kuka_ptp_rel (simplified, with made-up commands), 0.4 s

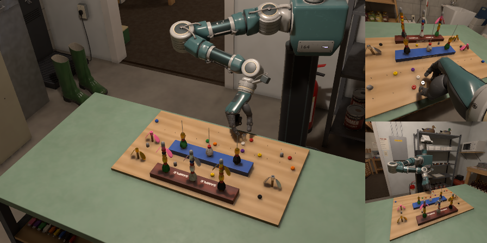R joints 66 78 -84 140 -152 82 -47, 452 -252 52, 37 26 -89, 57 -82 0, 19, tips 15 23 124, 15 71 126, 6 43 74, -10 40 66, -22 39 59. Torso joints 622. Base. Camera 1659 -247 1054, -77 -14 -62, -13 99 -6

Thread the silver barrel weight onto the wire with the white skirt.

PTP_REL {A1 -2.59, A2 -1.17, A3 -1.51, A4 -1.65, A5 -3.74, A6 -1.42, A7 1.72}
GRIP(10.4)
SET_thumb({thumb_x 0.2, thumb_y 5.6, thumb_z 0.0})
SET_index({index_x 0.5, index_y -7.0, index_z 0.1})
